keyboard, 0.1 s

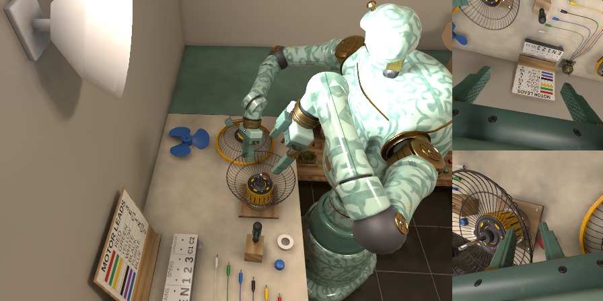R 60 1015 863, -12 89 -45, -33 39 86, 36. L 112 658 578, -42 91 1, -4 -1 -100, 110. Base. Camera 1964, -1 75 66, 100 2 0

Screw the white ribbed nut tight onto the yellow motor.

R> r2 w1 L> d2 f7 s2 q1
